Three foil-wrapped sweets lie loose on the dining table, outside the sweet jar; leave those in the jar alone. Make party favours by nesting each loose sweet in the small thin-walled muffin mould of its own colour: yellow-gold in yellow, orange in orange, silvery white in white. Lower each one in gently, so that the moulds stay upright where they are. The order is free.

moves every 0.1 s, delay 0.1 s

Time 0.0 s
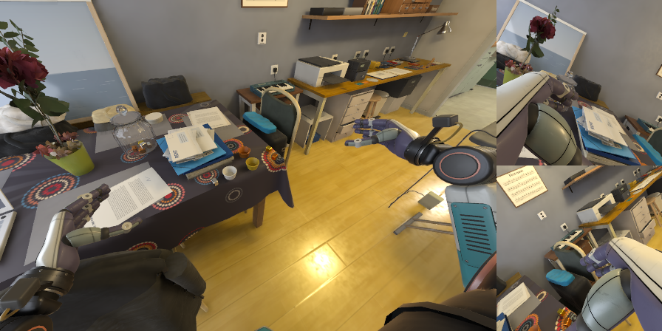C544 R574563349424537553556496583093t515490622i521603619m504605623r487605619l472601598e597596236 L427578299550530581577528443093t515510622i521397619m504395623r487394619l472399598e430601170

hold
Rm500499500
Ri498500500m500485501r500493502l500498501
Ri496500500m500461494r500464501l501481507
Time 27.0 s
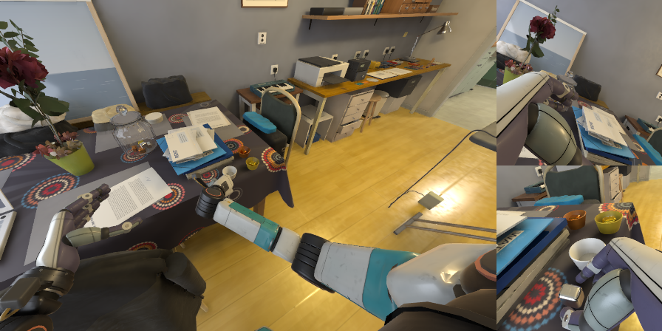C544 R463635364449565556576504565020t515521622i515574623m506536587r491531579l482532570e539606279 L427578299550530581577527443093t515510622i521397619m504395623r487394619l472398598e430602170

hold
R500500499
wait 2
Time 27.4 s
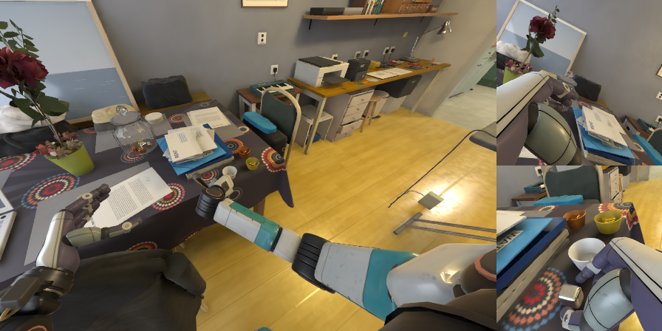C544 R464635364449565556576504565020t515521622i515574623m506536587r491531579l482532570e539606279 L427578299550530581577527443093t515510622i521397619m504395623r487394619l472399598e430602170

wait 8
Rt500504500i500491499
Rt500506500i501489499
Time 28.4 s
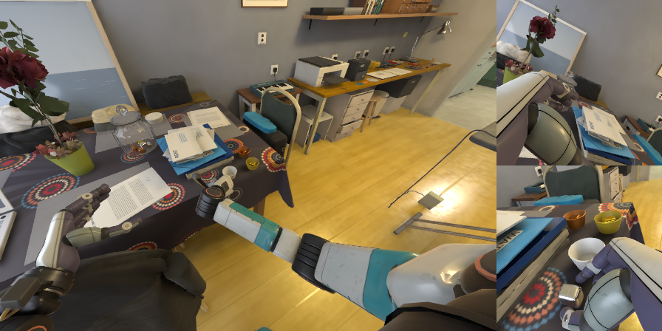C544 R464635364449565556576504565020t515521622i515574623m506536587r491531579l482532570e539606279 L427578299550530581577527443093t515510622i521397619m504395623r487394619l472399598e430602170

hold
Rt500505500i500497500
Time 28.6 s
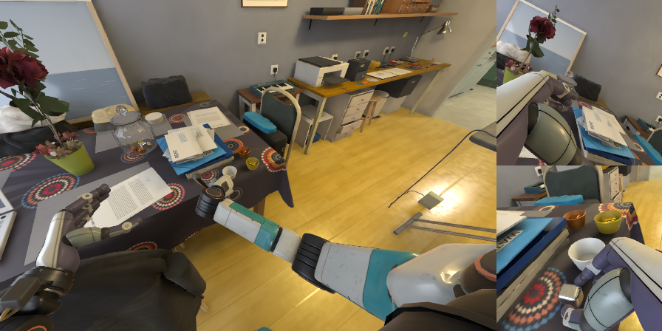C544 R464635364449565556576504565012t515524622i515566623m506536587r491531579l482532570e539606279 L427578299550530581577527443093t515510622i521397619m504395623r487394619l472398598e430602170

Rt500504500
Rt500499500i500499500
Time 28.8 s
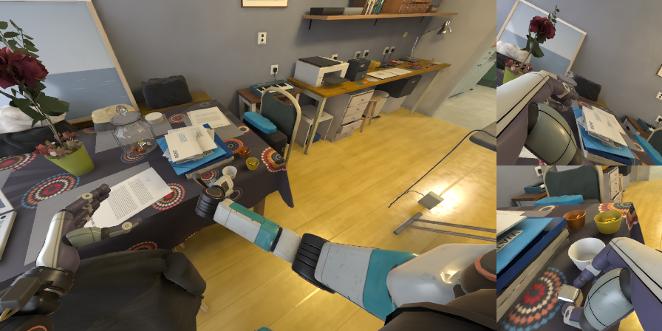C544 R464635364449565556576504565009t515526622i515565623m506536587r491532579l482532570e539606279 L427578299550530581577527443093t515510622i521397619m504395623r487394619l472398598e430602170

Ri500496500
Rt500504499i500497500
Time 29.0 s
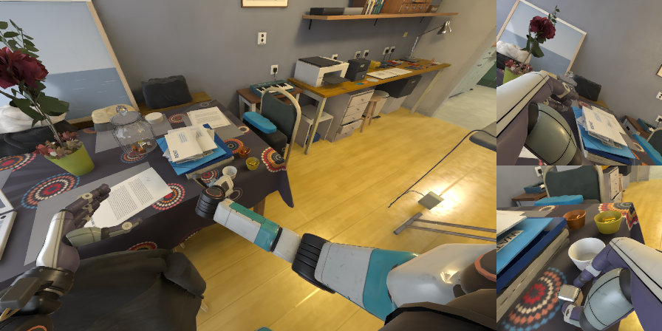C544 R464635364449565556576504565010t515526622i515565623m506536587r491532579l482532570e539606279 L427578299550530581577527443093t515510622i521397619m504395623r487394619l472398598e430602170

Rt501510498i501493499m500498496r500499496l501500497
Rl502499496
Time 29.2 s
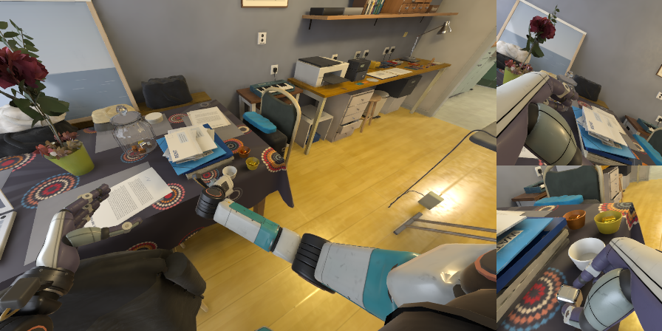C544 R464635364449565556576504565009t515526622i516563622m506536587r491531579l482532570e539606279 L427578299550530581577527443093t515510622i521397619m504395623r487394619l472399598e430602170

R500496500t501509498i501493499m500498496r500499496
R501490500i501492498m501498496r500499496l501499496
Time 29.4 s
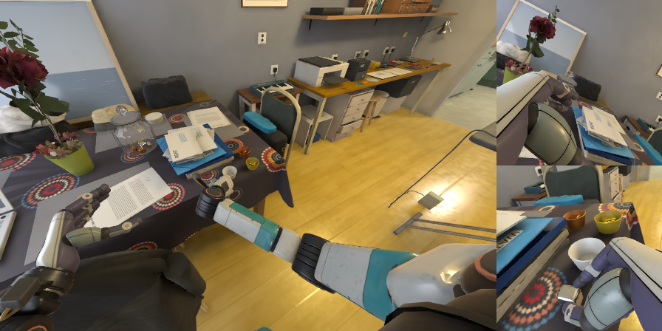C544 R464635364449565556576504565006t515528622i516563622m506535583r492531576l483531567e539606279 L427578299550530581577527443093t515510622i521397619m504395623r487394619l472399598e430602170

R502480501499499500500m501498496r500499496l501499496
R505469504498498500500m500499496r500499496e509495511
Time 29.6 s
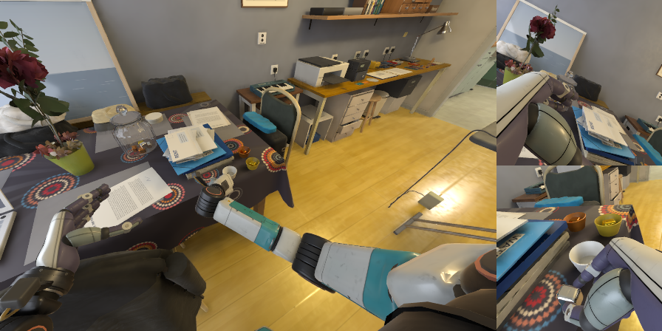C544 R464632364449566556576504565006t515528622i516563622m507534581r492530574l483531565e539606279 L427578299550530581577527443093t515510622i521397619m504395623r487394619l472399598e430601170

R514464509497495500500m500499496r500499496l501500497e520491520
R526469516494491499500i501493499m500499496r500499496e532488522
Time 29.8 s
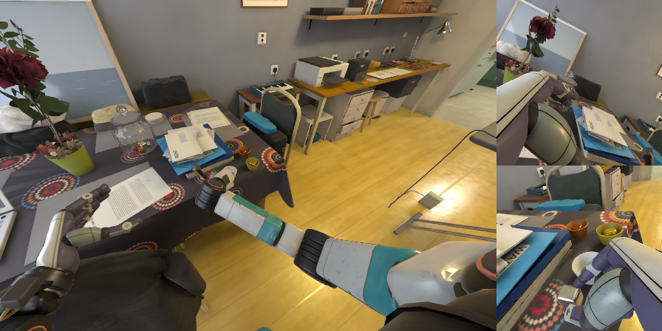C544 R465625365448566553574505567006t515528622i516563622m507533579r492530572l483530563e541605281 L427578299550530581577527443093t515510622i521397619m504395623r487394619l472398598e430602170

R532479521492488499500e538486520
R531492520492486499500m500500497r500499496l500501498e538486517
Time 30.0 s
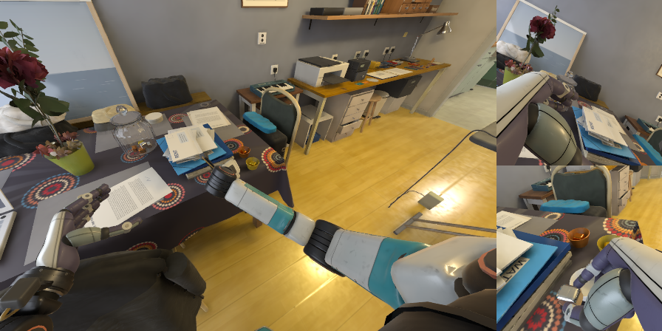C544 R472619369444569546569508572005t515528622i516563622m507532577r492529570l484530561e547602286 L427578299550530581577527443093t515510622i521397619m504395623r487394619l472398598e429602170

R525501517493487500500e532488513
R518504512495491500500e522491508
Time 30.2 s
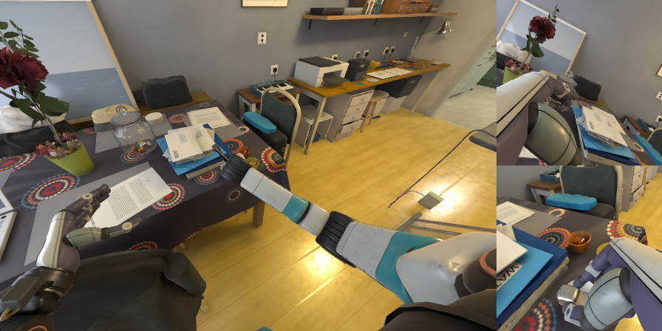C544 R478618373441572535561512578005t515528622i516563622m507532575r492529569l483531560e556599290 L427578299550530581577527443093t515510622i521397619m504395623r487394619l472399598e429601170

R510503506497495500500m500500498r500500497
R504501502
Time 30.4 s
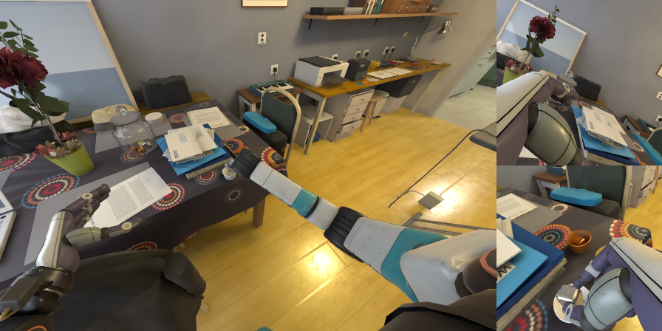C544 R481619375439573529557515581005t515528622i516563622m507533574r492528568l483531559e561597292 L427578299550530581577527443093t515510622i521397619m504395623r487394619l472398598e429602170

hold
hold
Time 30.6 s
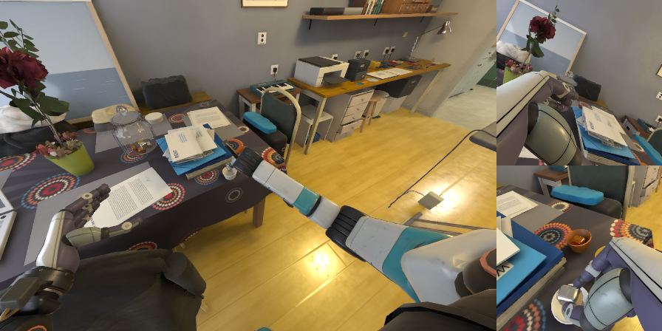C544 R482619375438573528556516581005t515528622i516563622m507532573r492528567l483531559e562597292 L427578299550530581577527443093t515510622i521397619m504395623r487394619l472398598e430601170

hold
R497502503498500498500
R493505507495500495500
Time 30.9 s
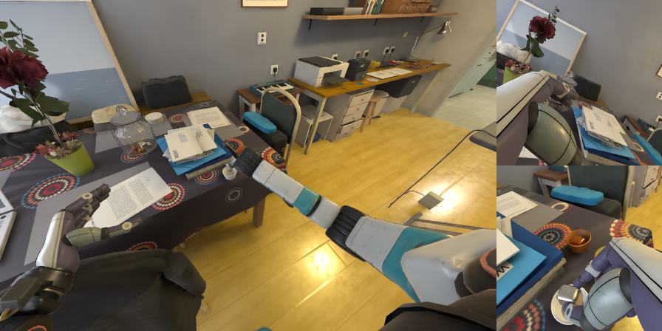C544 R482619375438573529556516581005t515528622i516563622m507532573r492528567l483531559e562597292 L427578299550530581577527443093t515510622i521397619m504395623r487394619l472398598e430602170

R492509509491499491500
R492512507487499489500
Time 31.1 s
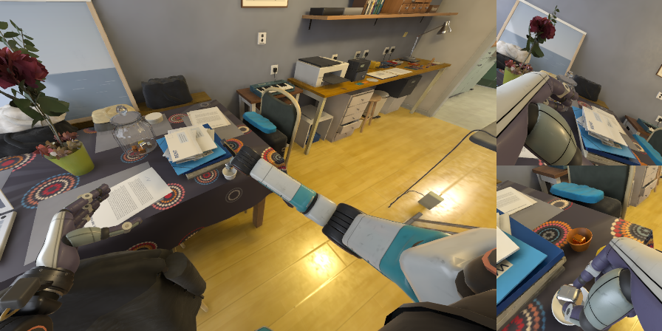C544 R480621377441576526557516581005t515528622i516563622m507532573r492528567l483531559e559596294 L427578299549530582577528443093t515510622i521397619m504395623r487394619l472399598e429602170

R495513505486499488500
R497513503488499488500
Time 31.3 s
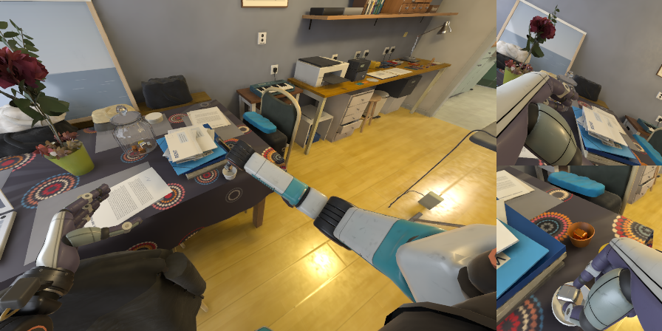C544 R479624378447583518557519580005t515528622i516563622m507532573r492528567l483531559e554593298 L427578299549530582577527443093t515510622i521397619m504395623r487394619l472398598e430602170

R498512502492500492500
R499510501495500496500
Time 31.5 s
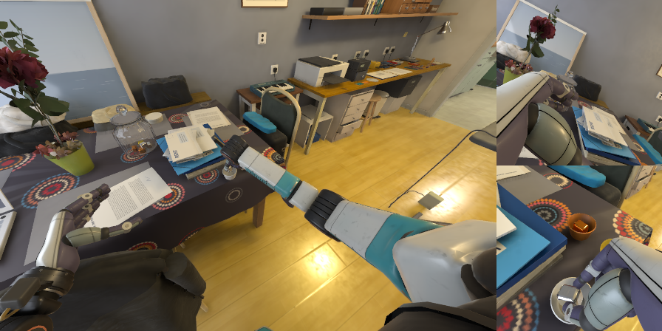C544 R478627378455589509559522578005t515528622i516563622m507532573r492528567l483531559e549591302 L427578299549530582577527443093t515510622i521397619m504395623r487394619l472398598e430602170

R500507500498500498500
R501504500
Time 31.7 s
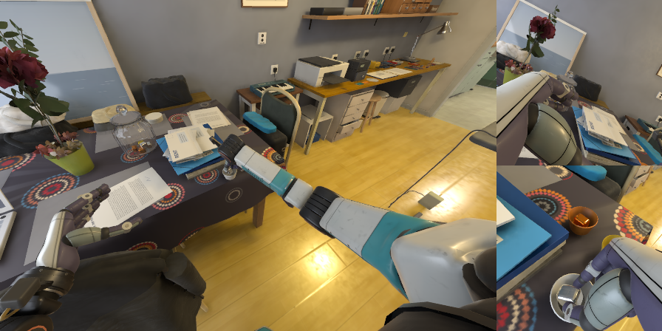C544 R478629379458590506559523577005t515528622i516563622m507532573r492528567l483531559e546590303 L427578299549530582577527443093t515510622i521397619m504395623r487394619l472398598e430602170

R500503500
R500501500
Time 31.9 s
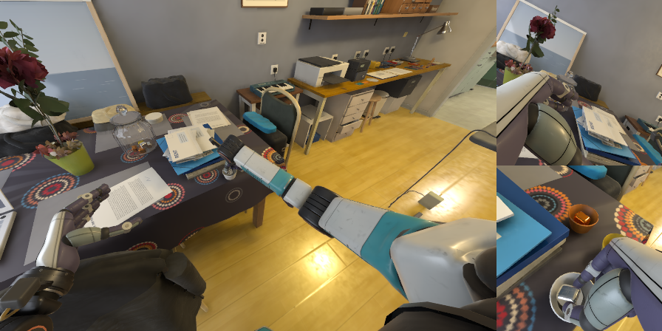C544 R478630379459591505560523577005t515528622i516563622m507532573r492528567l483531559e546590302 L427578299550530581577527443093t515510622i521397619m504395623r487394619l472398598e430602170

hold
hold
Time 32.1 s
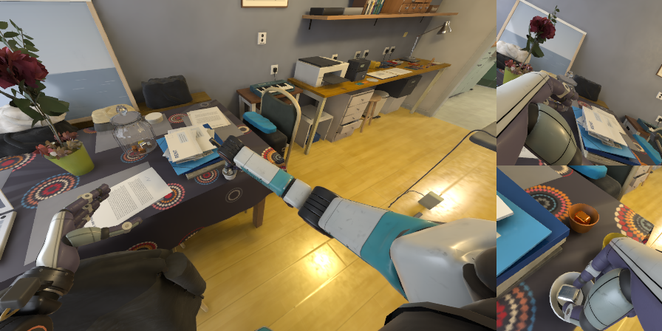C544 R478631379459591505560523577005t515528622i516563622m507532573r492528567l483531559e546590302 L427578299550530581577527443093t515510622i521397619m504395623r487394619l472399598e430602170

Rt501506499i501495499
Rt500502500i500498500r500500499
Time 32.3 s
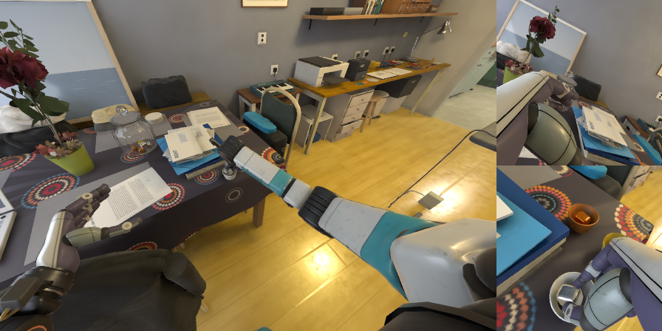C544 R478631379459591505560523577005t515528622i516563622m507532573r492528567l483531559e546590302 L427578299550530581577527443093t515510622i521397619m504395623r487394619l472399598e430602170

Rt500499500i500501500r500500501
Rr499500500
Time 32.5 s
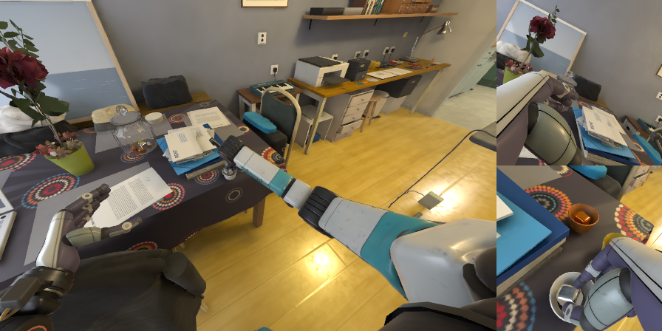C544 R478631379459591505560523577006t515527622i516563622m507532573r492528567l483531559e546590302 L427578299550530581577527443093t515510622i521397619m504395623r487394619l472399598e430602170

Ri500501500r500500499
Rt500500499i499501500r500500499
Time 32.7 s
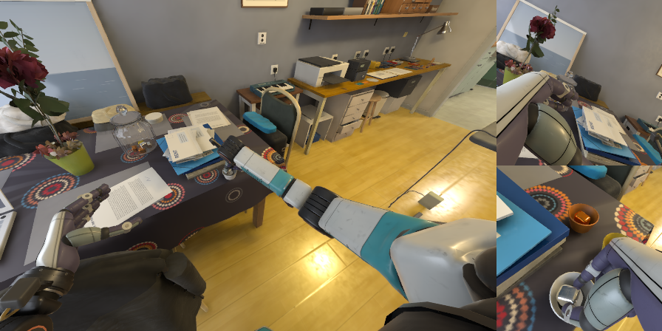C544 R478631379459591505560523577008t515526622i516564622m507532573r492528567l483531559e546590302 L427578299550530581577527443093t515510622i521397619m504395623r487394619l472398598e430602170

Rt500498499i499503500
Rt500497500i499504501
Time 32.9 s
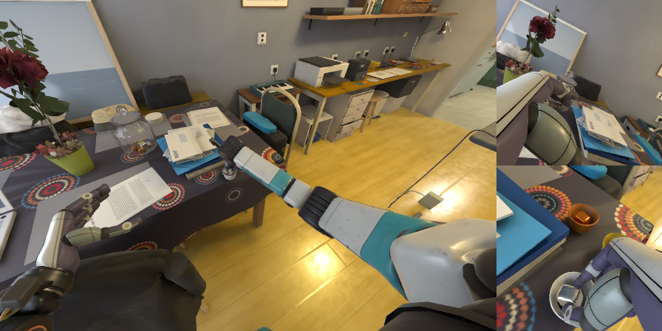C544 R478631379459591505560523577008t515526622i516564623m507532573r492528567l483531559e546590302 L427578299550530581577527443093t515510622i521397619m504395623r487394619l472398598e430602170

Ri500502500
Rt501500500i500503500m500501506r500500503l500500502
